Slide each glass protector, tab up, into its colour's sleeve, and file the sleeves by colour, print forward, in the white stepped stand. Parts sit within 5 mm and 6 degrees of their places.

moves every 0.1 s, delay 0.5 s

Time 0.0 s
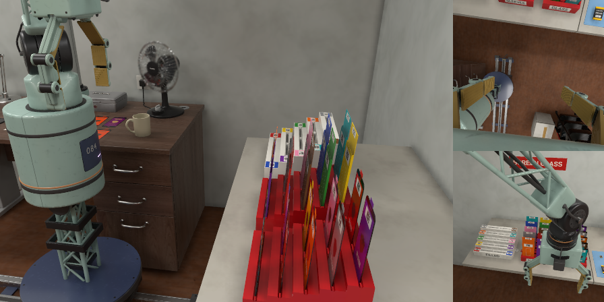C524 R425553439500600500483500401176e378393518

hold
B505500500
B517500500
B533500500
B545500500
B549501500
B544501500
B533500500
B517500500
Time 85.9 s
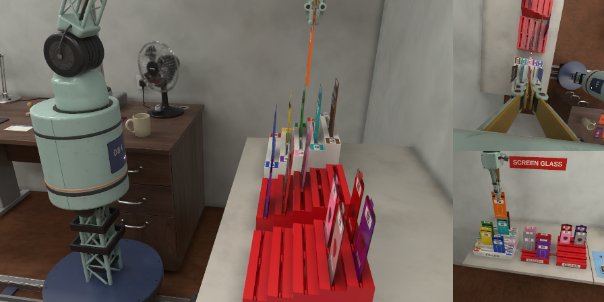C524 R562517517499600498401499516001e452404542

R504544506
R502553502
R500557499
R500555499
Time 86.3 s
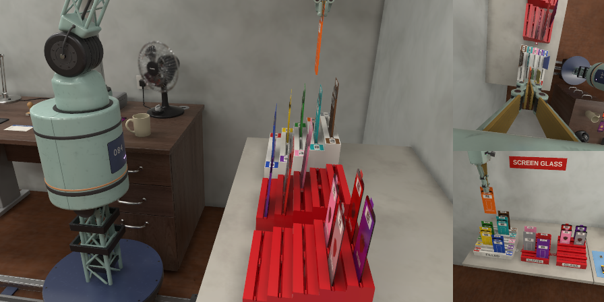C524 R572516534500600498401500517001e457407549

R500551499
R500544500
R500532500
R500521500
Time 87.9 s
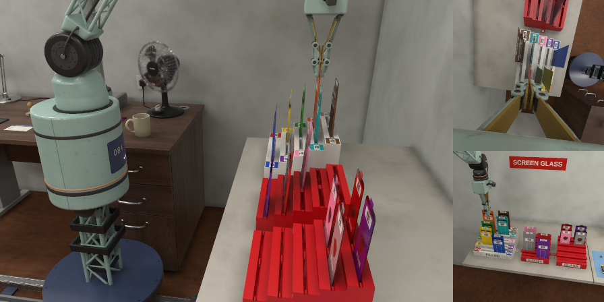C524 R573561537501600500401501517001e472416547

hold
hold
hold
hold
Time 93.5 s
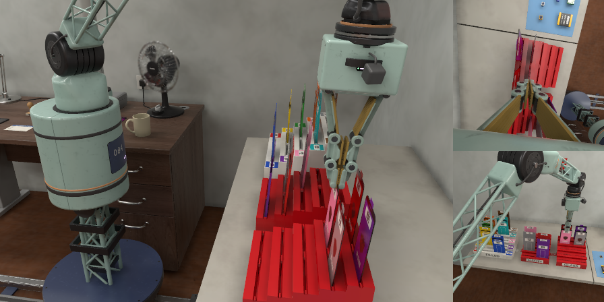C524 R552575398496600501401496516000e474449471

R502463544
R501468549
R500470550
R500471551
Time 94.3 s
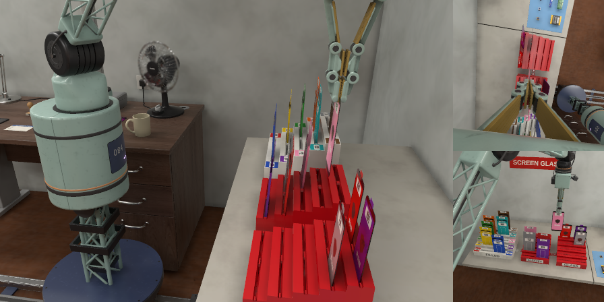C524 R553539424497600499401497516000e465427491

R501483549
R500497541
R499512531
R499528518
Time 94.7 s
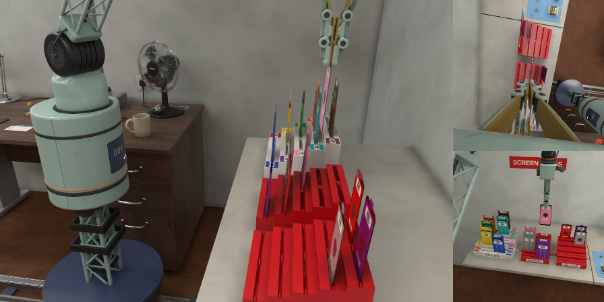C524 R554528442497600499401497516000e459417505

R500537509
R500534503
R499523500
R499510500
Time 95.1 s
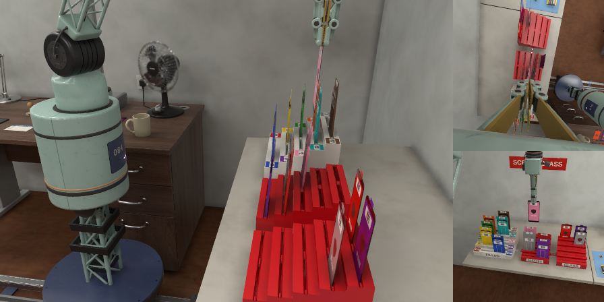C524 R553525459496600499401496516000e456412515

hold
hold
hold
R502507499
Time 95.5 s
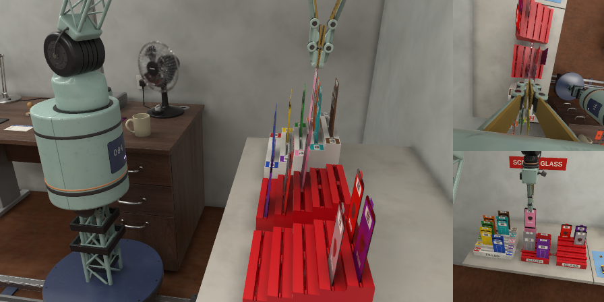C524 R553539462495600501401495516000e459414513

R504515499
R504522499
R501524500
R500532500500500500500
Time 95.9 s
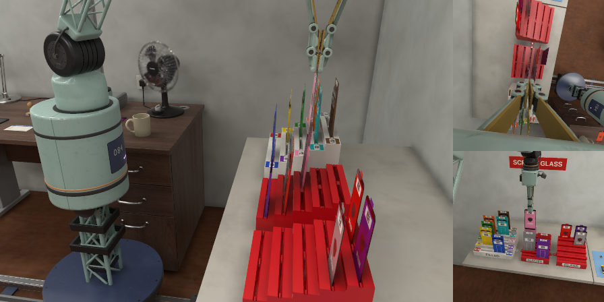C524 R553539462496600501401496516000e459414513

R500539500
R501544500500500501500
R502541500
R502534500
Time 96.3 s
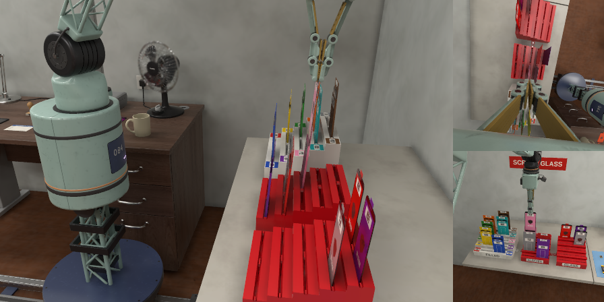C524 R554547461495600501401495516000e462417512

R502524500499500499509
R503514499
R503506499500500500500
hold
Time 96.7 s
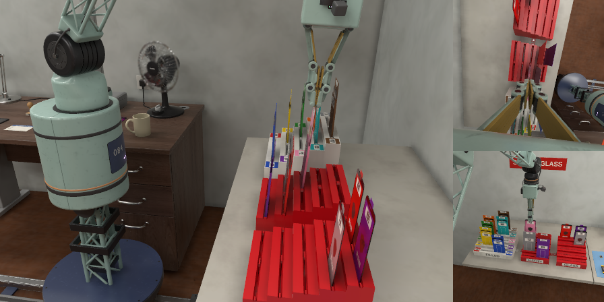C524 R554565461493600501402493516000e468422509

hold
hold
hold
R501510500
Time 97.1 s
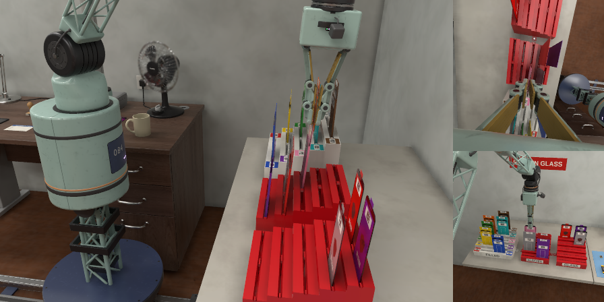C524 R554570461494600501402494516006e471424508

R501520500
R501524500
R500518500500500499494
R499510500
R498504500
hold
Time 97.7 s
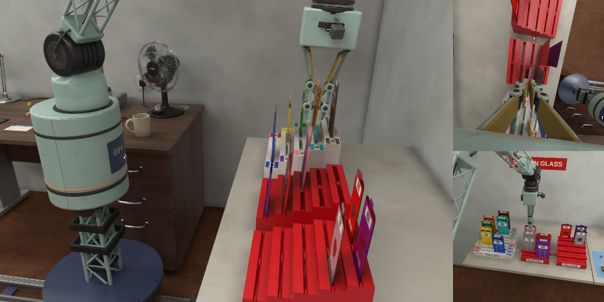C524 R554574462494600501402494516006e472425507

hold
hold
hold
R502491500
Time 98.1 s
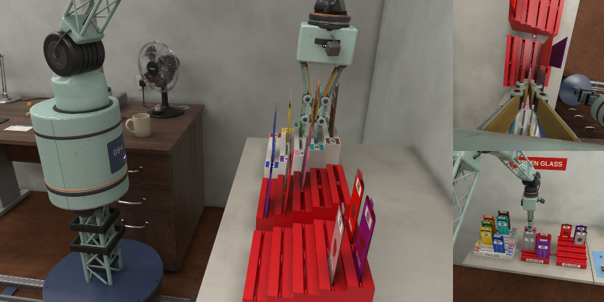C524 R553579462494600501402494516001e473426506

R502478500
R503459500
R503450501
R504455509500500499500
R504465521500500498500
R504478538500500498500
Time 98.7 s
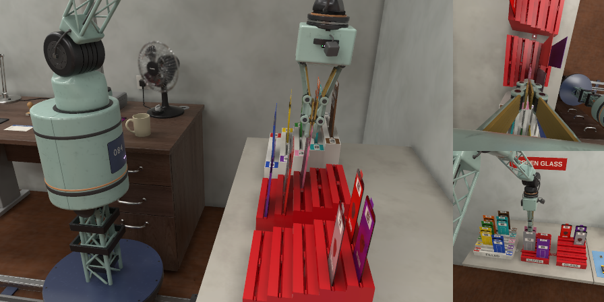C524 R553576462494600501402494516001e471425507

R505489550500500498500
R506498557500500498500
R505502560500500498500
R505505559
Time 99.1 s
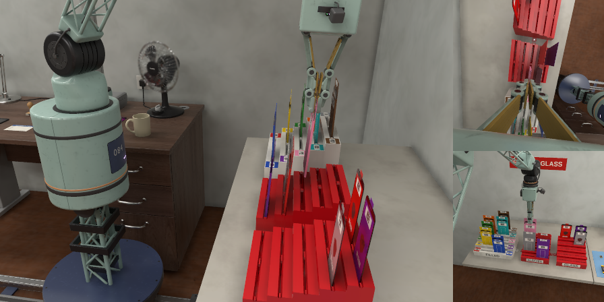C524 R555558466497600501401497516001e465418512

R505507558501500499500
R505511552
R504514545
R503516530
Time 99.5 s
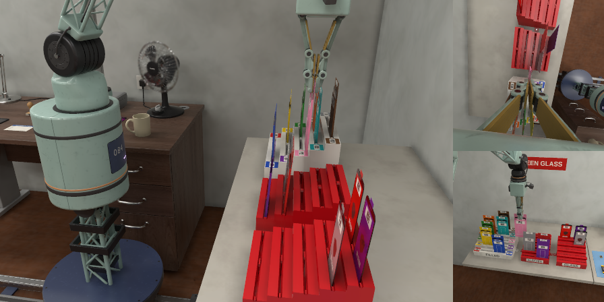C524 R557556488500600499401500516001e461412525

R502515516
R500509505
R500504501
hold
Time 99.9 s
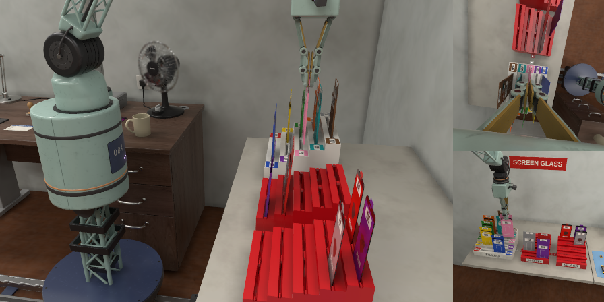C524 R559560510501600498401501516001e462411535

hold
R501507500
R501515501
R501523501
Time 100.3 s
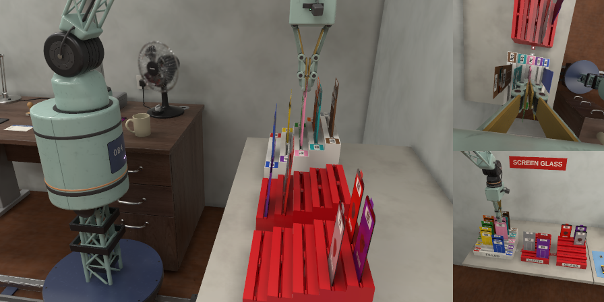C524 R559564514501600499401501516001e464412537

R500525500
R500519499
R500511500500500499510
R500503500500500499509
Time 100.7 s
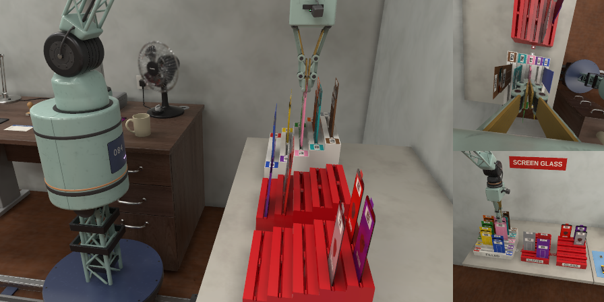C524 R559567514501600500401501516001e466413536

R500501500
hold
hold
hold
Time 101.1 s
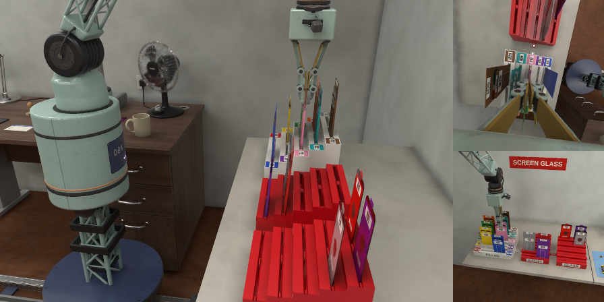C524 R559575514500600500401500516001e470416535

R500489500
R500477500500500500508
R499462499
R499456496
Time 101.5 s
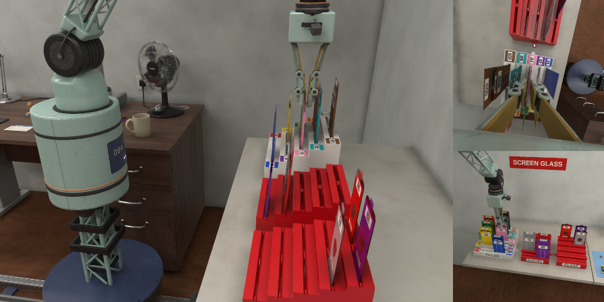C524 R559575514501600500401501516010e469416535

R498459485
R498470472
R498486457
R496497446500500502500
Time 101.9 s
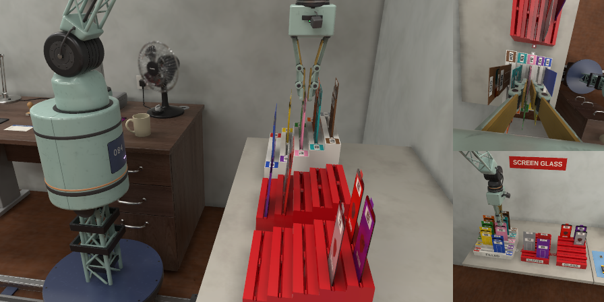C524 R559564514502600500401502516015e465413536

R495503440
R495505439
R495504440499500501500
R495504439499500501500
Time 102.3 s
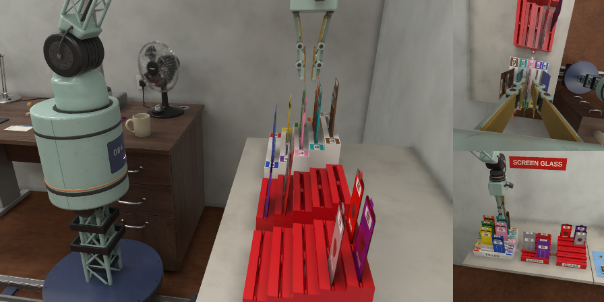C524 R558553504502600500401502516018e459409533

R496505439499500501500
R495504440
R496504440498500501500
R496504440
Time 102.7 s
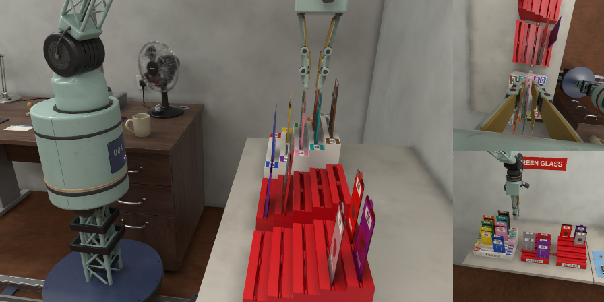C524 R556554479500600501401500516018e462414520

R496505439498500501500
R495505440
R496505439
R496505440498500501500
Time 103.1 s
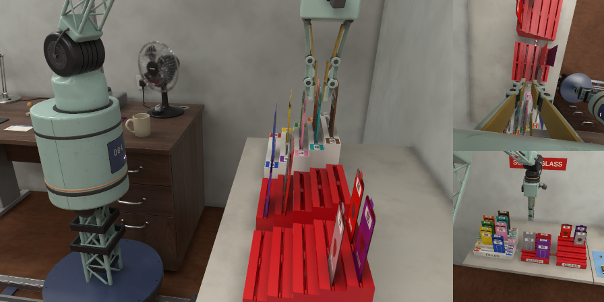C524 R555556451498600502401498516018e464420506

R495505440
R496505440
R495504440498500500500
R496505440
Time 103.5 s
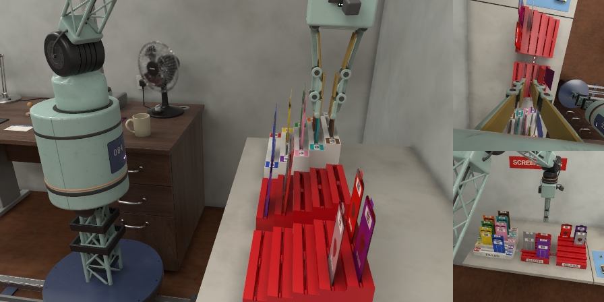C524 R553558430497600502401497516018e467429492

R496506440
R496507440
R496514447
R497523456
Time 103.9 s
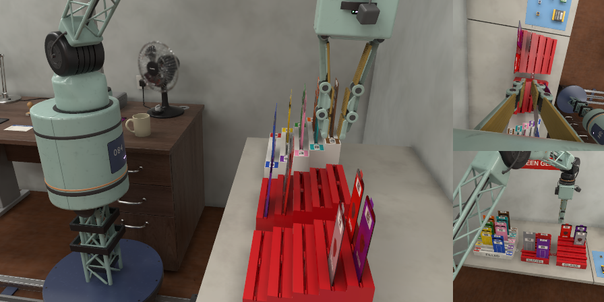C524 R551559405496600502401495516018e469440477

R497534473
R498538487
R499533497
R500523499
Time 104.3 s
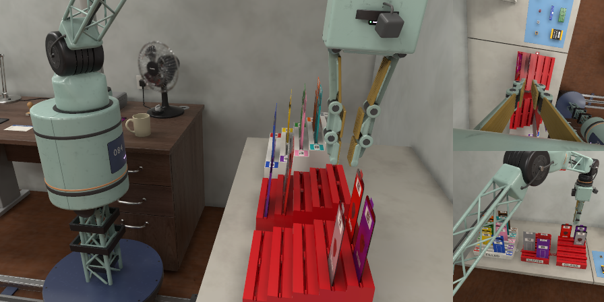C524 R549563379496600502401495516018e471455462

R500512501
hold
hold
hold
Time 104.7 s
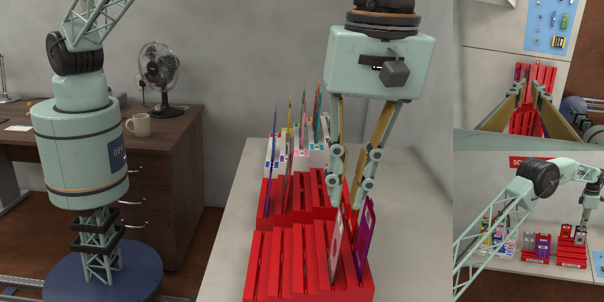C524 R548576374496600502401495516018e473464456

R500501500500500500482
hold
hold
hold
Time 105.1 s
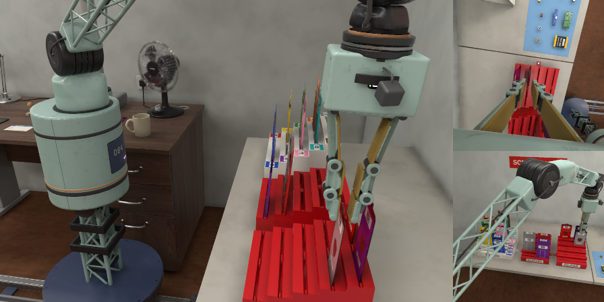C524 R548579374496600500401496516018e473463456

hold
hold
R501498500
R502490500
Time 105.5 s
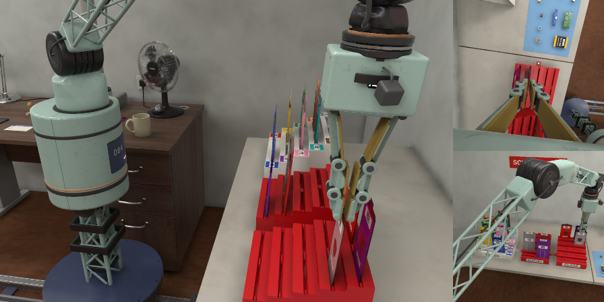C524 R548579374496600501401496516000e473463456

R502477500
R502459500
R502448501
R502448506
R501453515
R500462530
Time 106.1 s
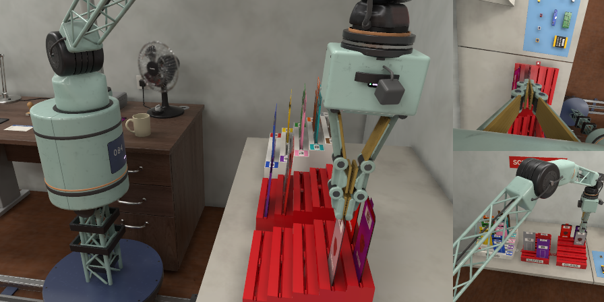C524 R548575374496600501401496516000e473463456

R498468544
R497474552
R497478555
R497481556
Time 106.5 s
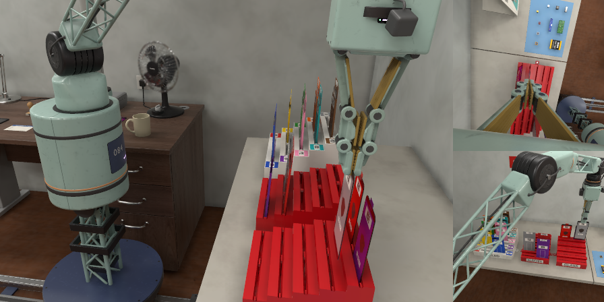C524 R549553378497600500401497516000e470455461

R496481555
R496480555
R497481555
R497481555
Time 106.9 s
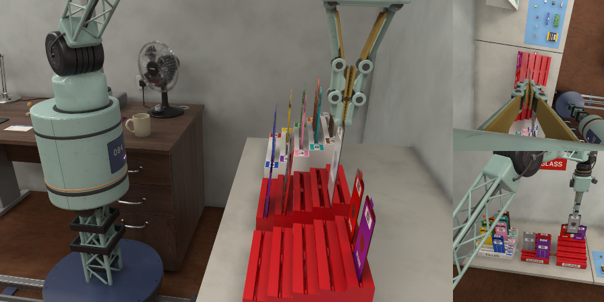C524 R548543399497600499401497516000e465438476

R497481556
R497480556
R497481556
R497486555
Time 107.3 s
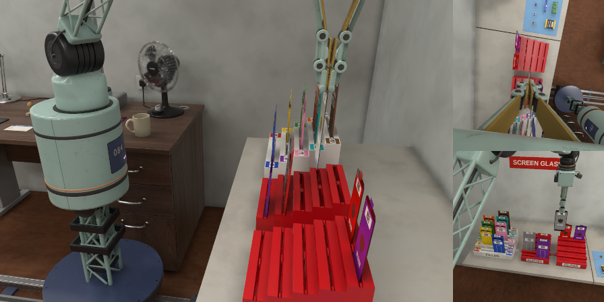C524 R546535422497600499401497516000e459423492

R497492553
R497505545
R497518534
R498532520
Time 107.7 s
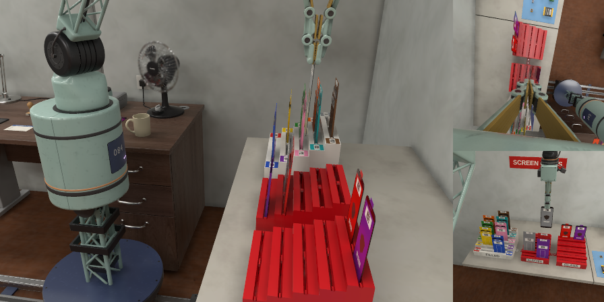C524 R545528442497600499401497516000e453413507

R499538509
R499534502
R499523500
R499510500
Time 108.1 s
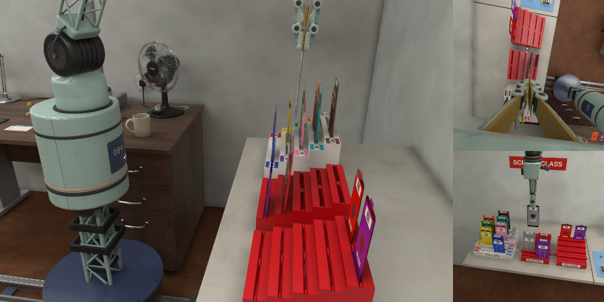C524 R543529461496600499401496516000e449407517

hold
hold
hold
R503507501
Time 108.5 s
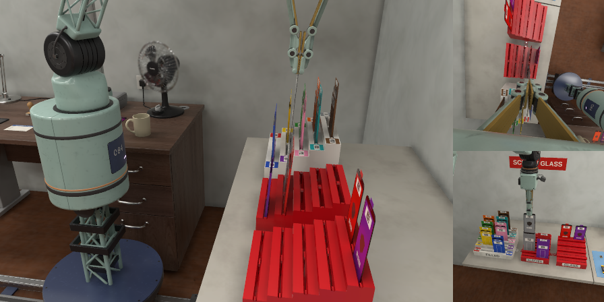C524 R543542463495600501401495516000e452410515

R506515501
R505522501
R501524500
R499531499500500500500
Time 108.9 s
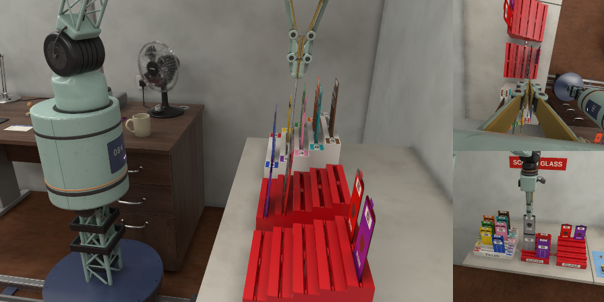C524 R543543463496600500401496516000e452410515

R499539499
R501545499500500501500
R501541499
R502533499
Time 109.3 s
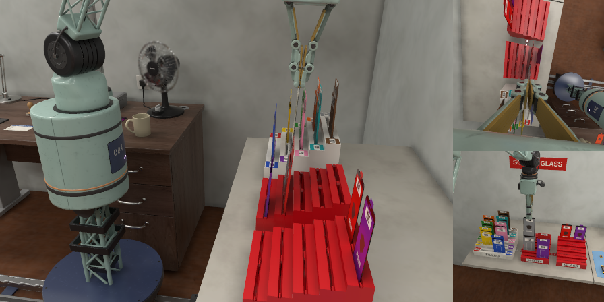C524 R544552464495600501401495516000e456412514

R502525499500500498509
R503514500500500499500
hold
R502500500
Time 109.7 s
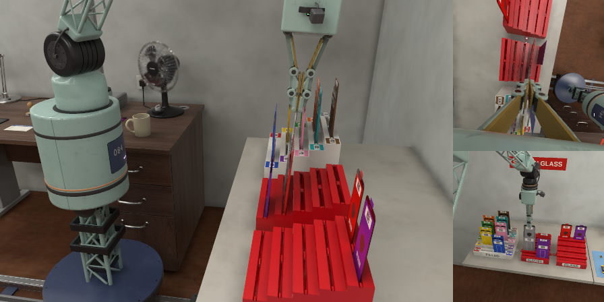C524 R544567463493600501402493516000e463418510

hold
hold
hold
hold
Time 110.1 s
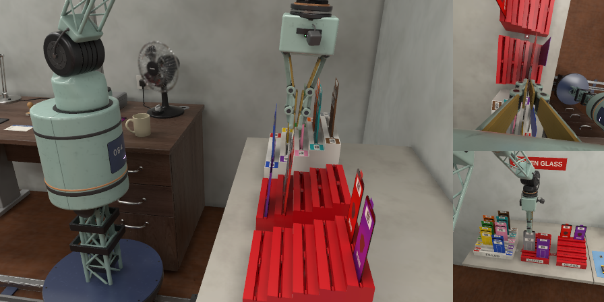C524 R544574463493600501402493516006e466420508

R501510500
R501520500
R501524500
R501518500500500500490
R500510500
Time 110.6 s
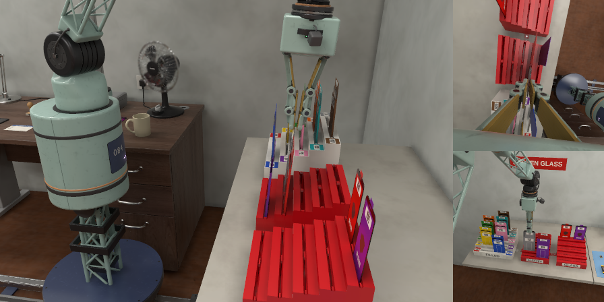C524 R544574463494600501402494516006e466420508

R498503500500500499500
hold
hold
hold
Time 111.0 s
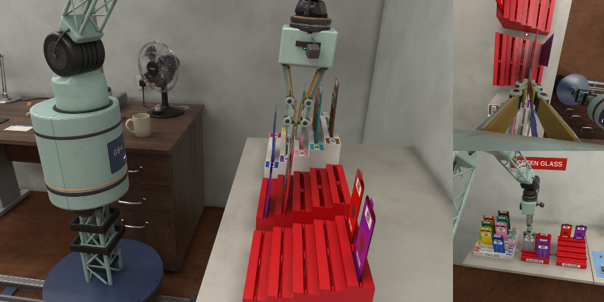C524 R543583463493600501402493516003e469423507

hold
R502490500
R502478500
R503460500
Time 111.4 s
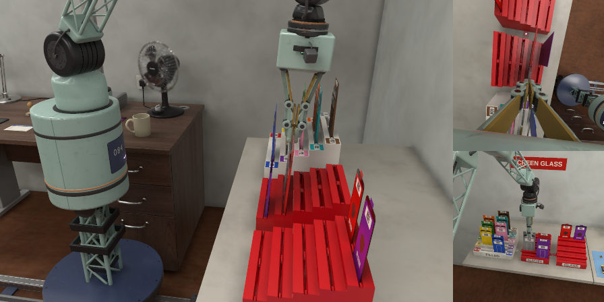C524 R542583463494600501402494516001e468423506

R503449500
R504443500
R505442503
R509443509500500500500
R511446515
R514449523500500499500
